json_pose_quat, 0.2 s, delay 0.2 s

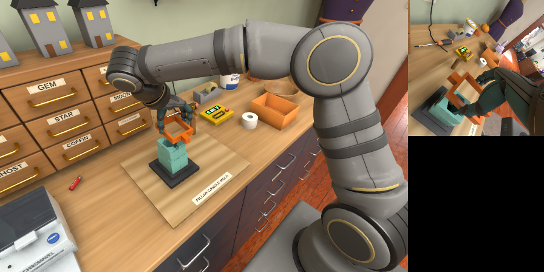R 520 60 179, 8 4 -100, 2 -100 -4, 63, tips 14 3 105, 17 78 105, 2 78 105. Base. Camera 138 298 513, 56 -52 -65, -68 -73 0
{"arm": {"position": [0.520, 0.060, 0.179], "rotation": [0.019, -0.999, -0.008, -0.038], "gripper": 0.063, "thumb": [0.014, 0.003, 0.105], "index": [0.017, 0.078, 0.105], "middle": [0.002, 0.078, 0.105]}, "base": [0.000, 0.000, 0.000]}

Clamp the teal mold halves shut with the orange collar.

{"arm": {"position": [0.524, 0.073, 0.152], "rotation": [0.021, -0.999, -0.007, -0.043], "gripper": 0.048, "thumb": [0.015, 0.041, 0.098], "index": [0.018, 0.052, 0.104], "middle": [0.003, 0.064, 0.104]}}
